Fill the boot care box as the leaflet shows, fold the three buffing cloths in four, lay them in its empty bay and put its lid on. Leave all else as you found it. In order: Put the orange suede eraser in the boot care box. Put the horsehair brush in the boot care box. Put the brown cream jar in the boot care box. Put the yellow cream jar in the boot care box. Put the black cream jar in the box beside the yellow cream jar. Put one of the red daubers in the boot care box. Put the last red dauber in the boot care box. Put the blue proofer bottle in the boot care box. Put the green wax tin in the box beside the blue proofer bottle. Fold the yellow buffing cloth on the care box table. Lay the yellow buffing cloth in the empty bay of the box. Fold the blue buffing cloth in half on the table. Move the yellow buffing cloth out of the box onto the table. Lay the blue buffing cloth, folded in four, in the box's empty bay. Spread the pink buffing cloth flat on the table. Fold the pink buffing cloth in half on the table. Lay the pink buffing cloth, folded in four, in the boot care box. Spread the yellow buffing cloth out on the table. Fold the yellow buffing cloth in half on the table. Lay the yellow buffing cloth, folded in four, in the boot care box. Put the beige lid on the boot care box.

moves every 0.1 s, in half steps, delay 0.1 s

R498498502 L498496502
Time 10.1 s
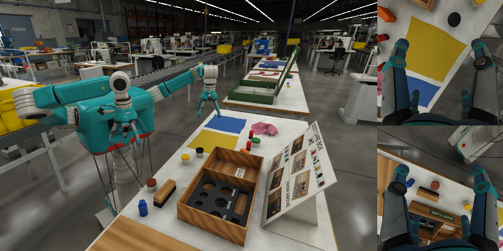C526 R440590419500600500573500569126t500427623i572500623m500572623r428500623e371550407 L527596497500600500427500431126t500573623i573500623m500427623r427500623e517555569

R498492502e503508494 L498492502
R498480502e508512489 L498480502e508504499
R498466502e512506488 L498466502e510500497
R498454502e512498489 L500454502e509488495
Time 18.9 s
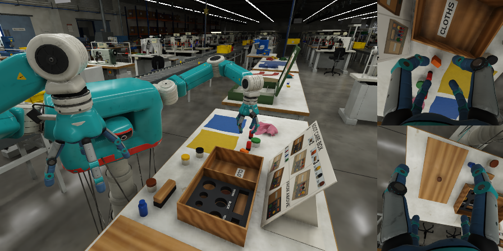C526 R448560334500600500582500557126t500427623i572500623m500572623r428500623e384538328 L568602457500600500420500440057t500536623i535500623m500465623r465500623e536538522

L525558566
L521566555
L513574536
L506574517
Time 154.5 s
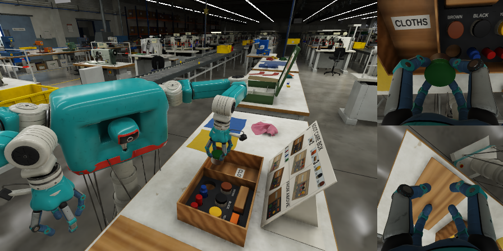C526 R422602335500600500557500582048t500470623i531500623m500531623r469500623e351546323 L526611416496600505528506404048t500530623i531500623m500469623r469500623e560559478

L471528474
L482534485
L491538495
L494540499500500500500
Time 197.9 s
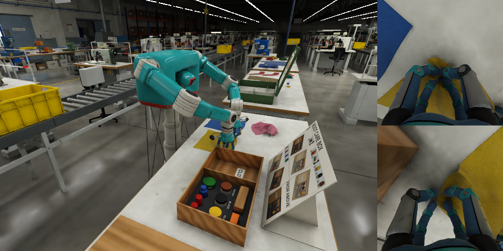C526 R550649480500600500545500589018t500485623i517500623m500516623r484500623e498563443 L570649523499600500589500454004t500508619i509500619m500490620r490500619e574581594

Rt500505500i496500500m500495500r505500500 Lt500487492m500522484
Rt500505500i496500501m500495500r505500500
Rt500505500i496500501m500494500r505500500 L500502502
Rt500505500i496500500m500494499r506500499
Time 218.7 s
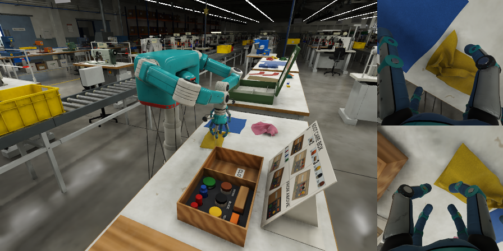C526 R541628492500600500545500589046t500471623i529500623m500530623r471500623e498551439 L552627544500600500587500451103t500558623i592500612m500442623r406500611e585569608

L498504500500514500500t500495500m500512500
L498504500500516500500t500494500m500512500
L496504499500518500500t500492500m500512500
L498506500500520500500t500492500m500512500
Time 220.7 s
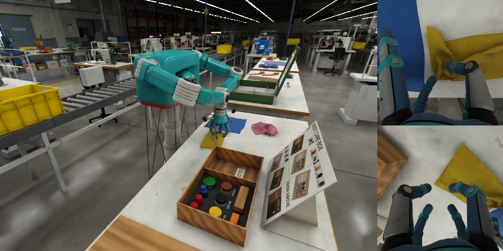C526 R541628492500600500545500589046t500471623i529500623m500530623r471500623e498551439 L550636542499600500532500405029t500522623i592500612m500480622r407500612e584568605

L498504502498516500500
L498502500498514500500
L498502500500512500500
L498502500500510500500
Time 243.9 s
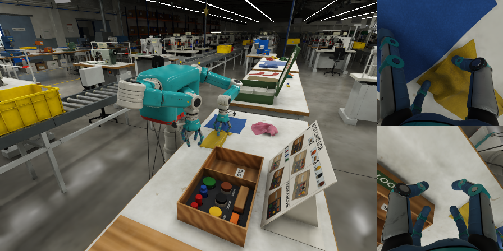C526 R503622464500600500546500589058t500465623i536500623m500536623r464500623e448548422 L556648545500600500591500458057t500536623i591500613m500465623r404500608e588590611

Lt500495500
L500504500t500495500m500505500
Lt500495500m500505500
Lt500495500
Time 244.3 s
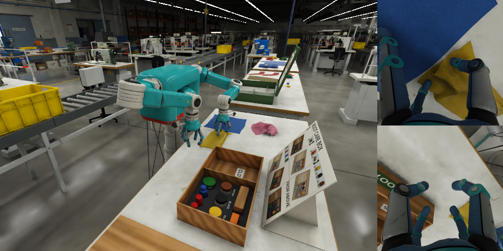C526 R503622464500600500546500589058t500465623i536500623m500536623r464500623e448548422 L556649545500600500591500458049t500531623i592500612m500468623r404500608e588590611

Lt500495500m500505500
Lt500495500
Lt500495500m500504500
Lt500495500m500504500
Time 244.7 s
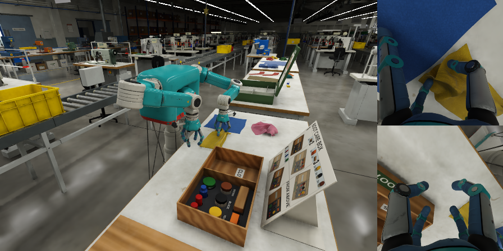C526 R503622464500600500546500589058t500465623i536500623m500536623r464500623e448548422 L556649545500600500591500458039t500525623i592500612m500473623r404500608e588590611

Lt500495500
Lt500495500m500504500
Lt500496500
Lt500496501m500503501
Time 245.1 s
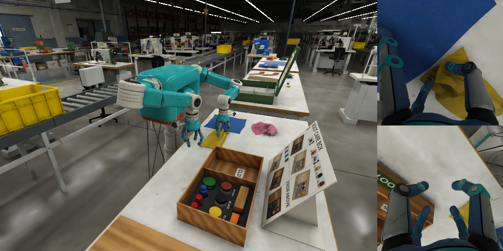C526 R503622464500600500546500589058t500465623i536500623m500536623r464500623e448548422 L556649545500600500591500458028t500518623i592500612m500477622r404500608e588590611

Lt500496501m500503501
Lt500496501m500503501
Lt500495500m500504500
Lt500495500m500505500
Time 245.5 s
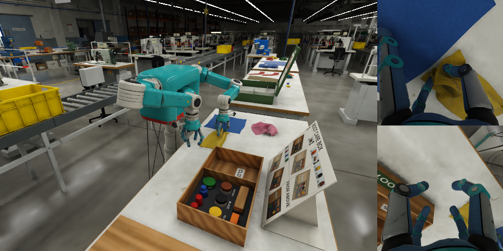C526 R503622464500600500546500589058t500465623i536500623m500536623r464500623e448548422 L556648545500600499591500458020t500513623i592500612m500480623r404500608e588590611

Lt500495500
Lt500496500m500504500
Lt500496500m500504500
Lt500496500m500504500
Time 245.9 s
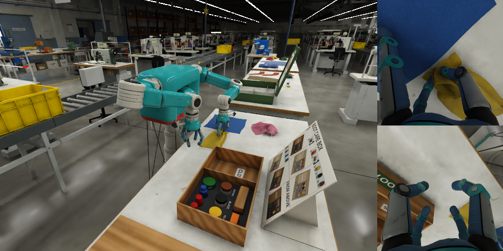C526 R503622464500600500546500589058t500465623i536500623m500536623r464500623e448548422 L556649545500600500591500458009t500507623i592500612m500485623r404500608e588590611

Lt500496500m500504500
Lt500501500m500505500
Lt500496497i503500497m500507497
Lt500489493i501500499m500516491r502500502
Lt500482489i499500501m500523485r504500503
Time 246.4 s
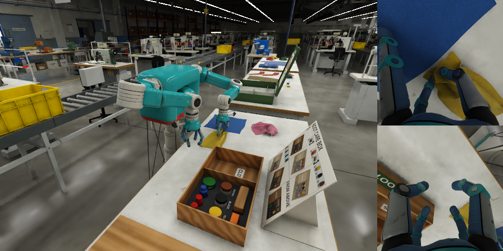C526 R503622464500600500546500589058t500465623i536500623m500536623r464500623e448548422 L556648545500600500591500458005t500506623i592500612m500487623r404500608e588590611

Lt500482489i496500503m500524485r505500504
Li496500503r505500504
Li496500503r505500504
Li496500503r505500504
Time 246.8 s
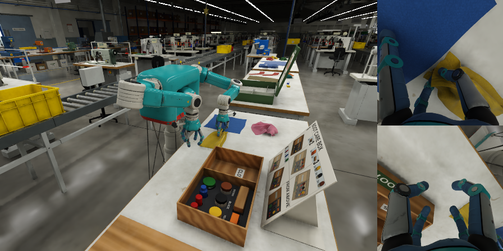C526 R503622464500600500546500589058t500465623i536500623m500536623r464500623e448548422 L556649545500600500591500458004t500504623i588500615m500487623r409500613e588590611

Lr506500504
Lr506500504
L500502502r506500503
L498498502r506500503
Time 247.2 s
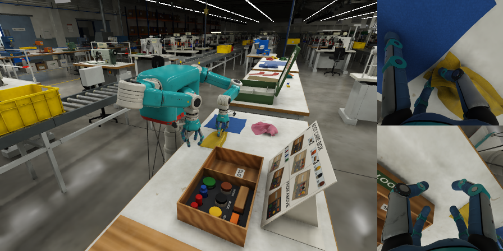C526 R503622464500600500546500589058t500465623i536500623m500536623r464500623e448548422 L556649545500600500591500458004t500504623i585500617m500487623r415500617e588590611

L498492502r506500503
L496482499
L496472497r504500502
L495466493r504500502
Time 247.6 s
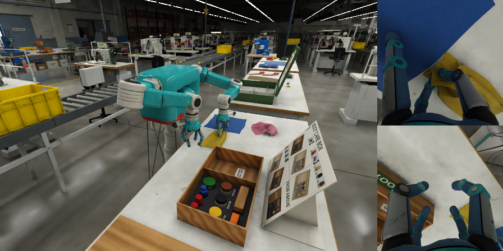C526 R503622464500600500546500589058t500465623i536500623m500536623r464500623e448548422 L556646545500600500591500458001t500503622i585500618m500488623r422500620e588589610

L495462491
L491458489
L488456484
L487458480
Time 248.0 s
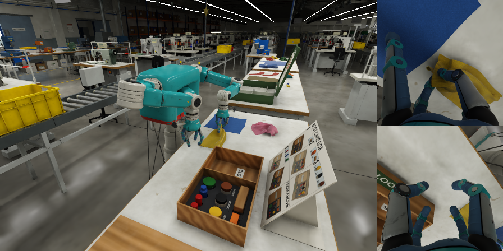C526 R503622464500600500546500589058t500465623i536500623m500536623r464500623e448548422 L555638543500600500591500458001t500503622i585500618m500488623r425500622e588584607

L487462476
L485464474
L484468472
L482470469
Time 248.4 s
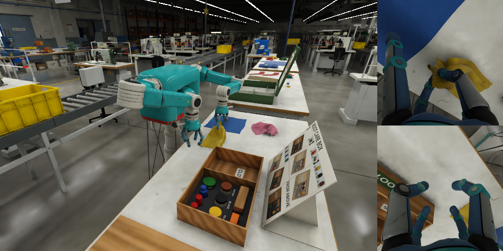C526 R503622464500600500546500589058t500465623i536500623m500536623r464500623e448548422 L552631537500600500591500458001t500503622i585500618m500488623r425500622e588581600

L482474467
L481478465
L481482465
L481484465
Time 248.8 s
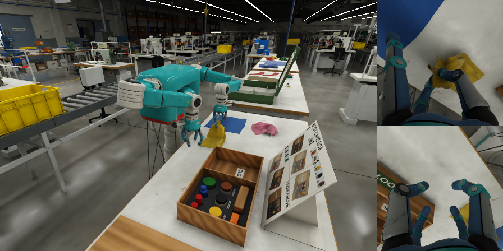C526 R503622464500600500546500589058t500465623i536500623m500536623r464500623e448548422 L548626530500600500591500458001t500503622i585500618m500488623r425500622e585578591

L482488469
L483492473
L487494478
L490496484
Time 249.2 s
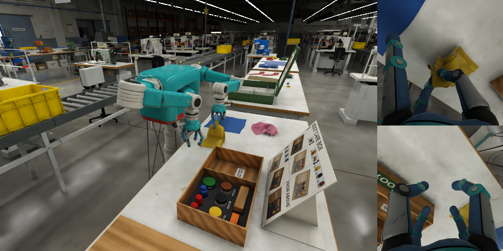C526 R503622464500600500546500589058t500465623i536500623m500536623r464500623e448548422 L544624524500600500591500458001t500503622i585500618m500488623r425500622e582577585

L493496491
L497496495
hold
hold
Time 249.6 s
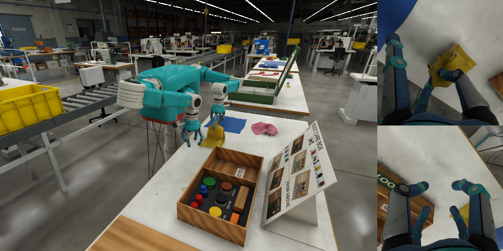C526 R503622464500600500546500589058t500465623i536500623m500536623r464500623e448548422 L543624522500600500591500458001t500503622i585500618m500488623r425500622e581577583

hold
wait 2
L500492502
L499486504
L501480506
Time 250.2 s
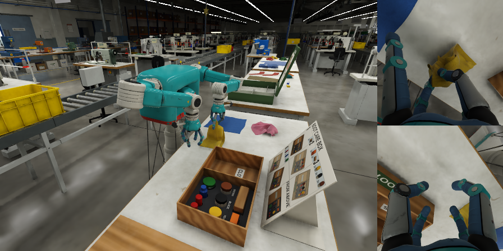C526 R503622464500600500546500589058t500465623i536500623m500536623r464500623e448548422 L543622522500600500591500458001t500503622i585500618m500488623r425500622e582576583

L501474506
L503466508
L503460510
L504454513e511462512
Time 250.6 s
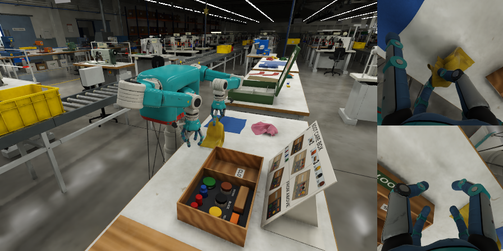C526 R503622464500600500546500589058t500465623i536500623m500536623r464500623e448548422 L544616523500600500591500458001t500503622i585500618m500488623r425500622e583572584

L506450515e511446512
L507448519e512450518
L507448521e511462522
L509448523e509458521
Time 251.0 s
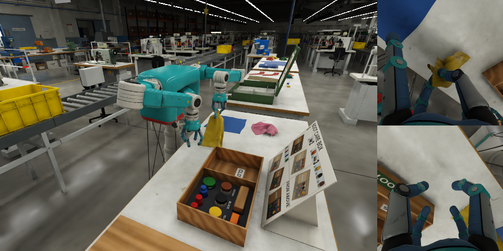C526 R503622464500600500546500589058t500465623i536500623m500536623r464500623e448548422 L546605527500600500591500458001t500503622i585500618m500488623r425500622e585562588

L509450523e510448530
L511452526
L511454524
L509460523
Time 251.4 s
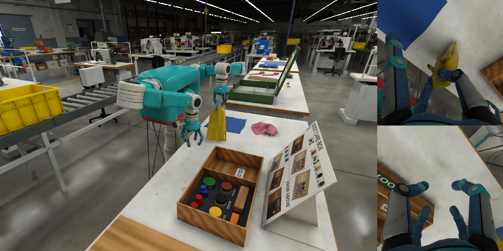C526 R503622464500600500546500589058t500465623i536500623m500536623r464500623e448548422 L549595532500600500591500458001t500503622i585500618m500488623r425500622e587553593

L507466519
L508470517e503480519
L506476513e501472518
L503482510e500472516
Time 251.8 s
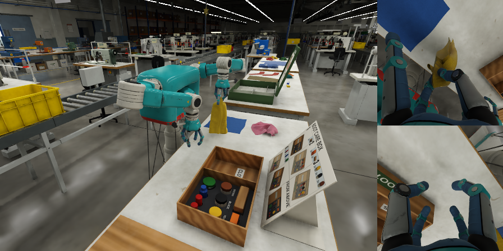C526 R503622464500600500546500589058t500465623i536500623m500536623r464500623e448548422 L551589536500600500591500458001t500503622i585500618m500488623r425500622e587548598

L501488506e499480510
L499492504
hold
hold
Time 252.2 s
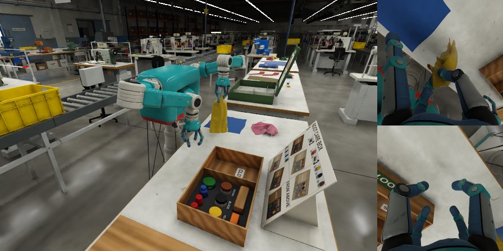C526 R503622464500600500546500589058t500465623i536500623m500536623r464500623e448548422 L551588537500600500591500458001t500503622i585500618m500488623r425500622e587546599

hold
L498496500
hold
hold
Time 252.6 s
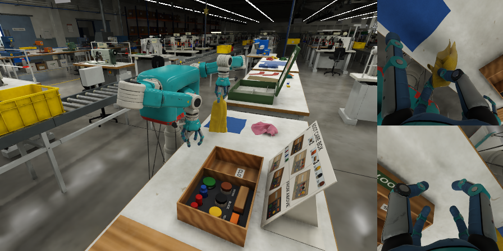C526 R503622464500600500546500589058t500465623i536500623m500536623r464500623e448548422 L551588537500600500591500458001t500503622i585500618m500488623r425500622e587546599

hold
hold
hold
hold
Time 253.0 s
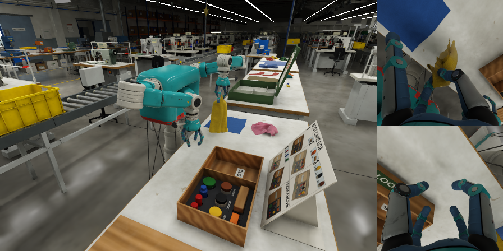C526 R503622464500600500546500589058t500465623i536500623m500536623r464500623e448548422 L551588537500600500591500458001t500503622i585500618m500488623r425500622e587546599

hold
hold
hold
hold
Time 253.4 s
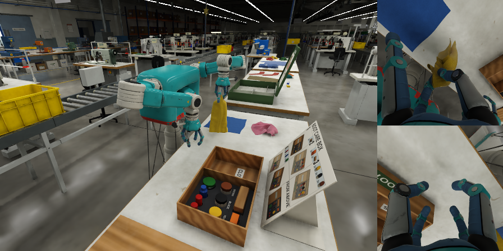C526 R503622464500600500546500589058t500465623i536500623m500536623r464500623e448548422 L551588537500600500591500458001t500503622i585500618m500488623r425500622e587546599

hold
L498502498
L497508494
L493512489
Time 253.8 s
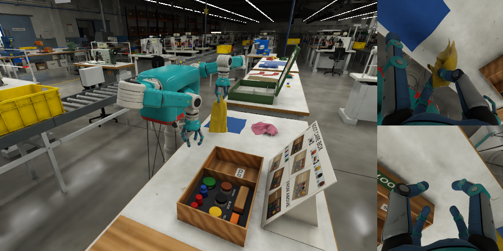C526 R503622464500600500546500589058t500465623i536500623m500536623r464500623e448548422 L551589536500600500591500458001t500503622i585500618m500488623r425500622e587546598

L492516487
L488522482
L487524478
L485526474
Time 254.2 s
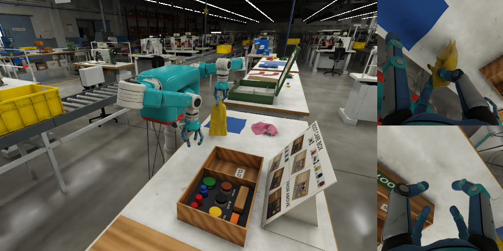C526 R503622464500600500546500589058t500465623i536500623m500536623r464500623e448548422 L549594532500600500591500458001t500503622i585500618m500488623r425500622e586549594

L486528472
L486528470498498500500
L484528472
L482528471
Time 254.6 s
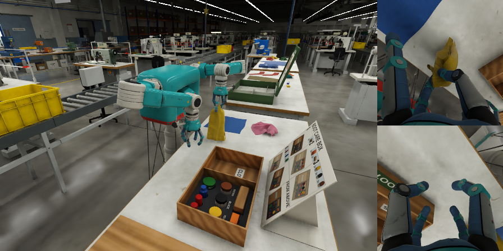C526 R503622464500600500546500589058t500465623i536500623m500536623r464500623e448548422 L546600526500600500591500458001t500503622i585500618m500488623r425500622e584551589

L484528472
L484528470
L484526472
L484526472
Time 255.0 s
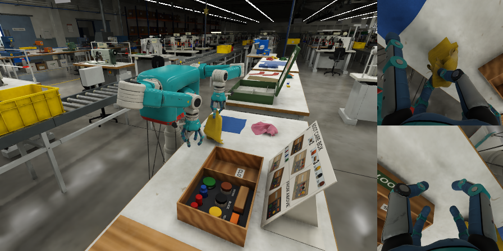C526 R503622464500600500546500589058t500465623i536500623m500536623r464500623e448548422 L542607519500600500591500458001t500503622i585500618m500488623r425500622e581555581

L484528472
L484528470
L484526472
L484526472
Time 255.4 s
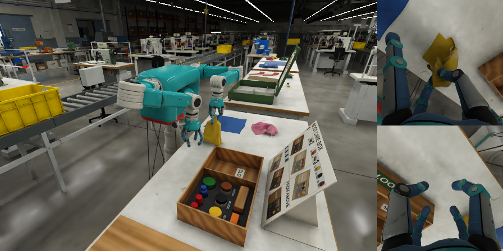C526 R503622464500600500546500589058t500465623i536500623m500536623r464500623e448548422 L539614513500600500591500458001t500503622i585500618m500488623r425500622e577559575

L484526472
L486526472
L487524476
L489518480
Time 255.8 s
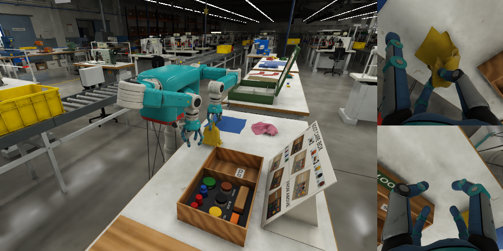C526 R503622464500600500546500589058t500465623i536500623m500536623r464500623e448548422 L536620507500600500591500458001t500503622i585500618m500488623r425500622e573562569

L490514483
L492510487
L493506493
L496502497
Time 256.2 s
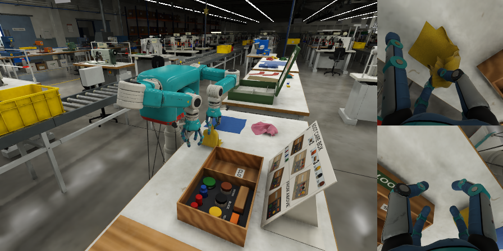C526 R503622464500600500546500589058t500465623i536500623m500536623r464500623e448548422 L534623504500600500591500458001t500503622i585500618m500488623r425500622e570564567

hold
hold
L498500500
L496506497
L495512495
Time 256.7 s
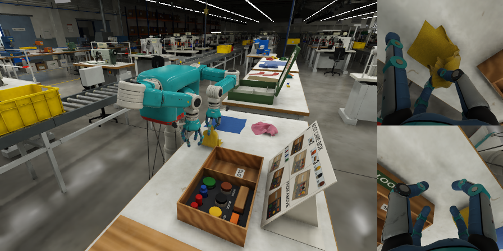C526 R503622464500600500546500589058t500465623i536500623m500536623r464500623e448548422 L534624503500600500591500458001t500503622i585500618m500488623r425500622e570565566

L493516495500498500500
L493522495
L492526497500496500500
L495528505
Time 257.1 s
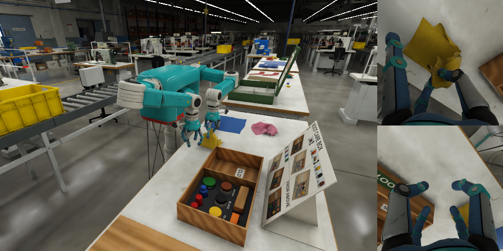C526 R503622464500600500546500589058t500465623i536500623m500536623r464500623e448548422 L533629502500600500592500460001t500503622i585500618m500488623r425500622e569568565

L502526514500496500500
L507522523
L506518527500498500500
L508514529500498500500
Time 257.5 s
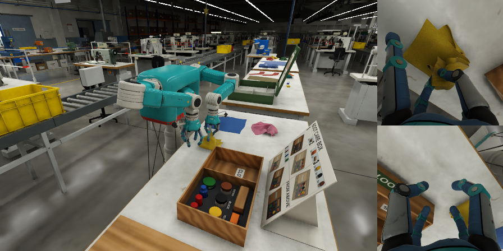C526 R503622464500600500546500589058t500465623i536500623m500536623r464500623e448548422 L533634505500600500592500462001t500503622i585500618m500488623r425500622e570570567

L510514530
L508516529500498500500
L506516527500496500500
L506518527
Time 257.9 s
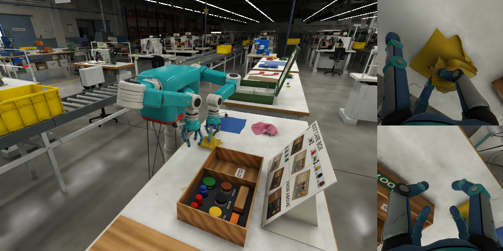C526 R503622464500600500546500589058t500465623i536500623m500536623r464500623e448548422 L536638512500600500593500464001t500503622i585500618m500488623r425500622e575572573

L508518527502498500500
L507518525502496500500
L505518523500496500500
L503514519
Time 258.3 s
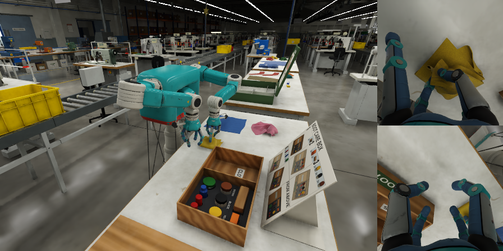C526 R503622464500600500546500589058t500465623i536500623m500536623r464500623e448548422 L537643518499600500594501466001t500503622i585500618m500488623r425500622e578575577

L504510515500498500500
L503508510
L501506508
hold
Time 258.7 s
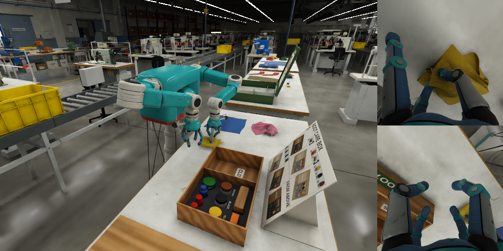C526 R503622464500600500546500589058t500465623i536500623m500536623r464500623e448548422 L538645520499600500594501467001t500503622i585500618m500488623r425500622e579576579

hold
hold
L500504500
L500508500
L500508500
